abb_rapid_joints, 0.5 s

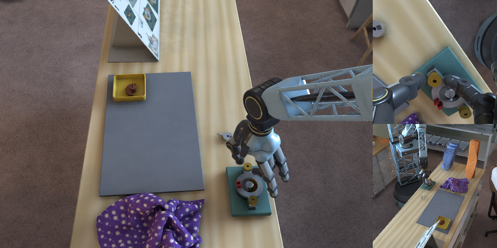R joints -15 40 -25 103 23 42 162, 724 -45 70, 0 0 -100, -100 8 0, 30, tips 0 -28 175, 30 101 174, 0 25 178, -30 101 174. Torso joints 480. Camera 583 498 952, 33 -51 -80, -83 -56 2
MoveAbsJ [-14.7,39.6,-24.9,102.9,23.1,42.5,162.5], vmax, fine, tool0;
g_MoveTo 29.8;
Set_thumb [0.0,-28.0,175.4];
Set_index [30.3,101.1,173.8];
Set_middle [0.0,25.1,177.7];
Set_ring [-30.3,101.2,173.7];
Set_torso [479.5];

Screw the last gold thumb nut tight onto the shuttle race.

MoveAbsJ [-8.5,38.2,-16.5,102.9,15.3,40.9,133.3], vmax, fine, tool0;
g_MoveTo 30.9;
Set_thumb [0.0,-28.6,175.3];
Set_index [30.3,123.9,157.4];
Set_middle [0.0,25.2,177.9];
Set_ring [-30.3,123.4,158.3];
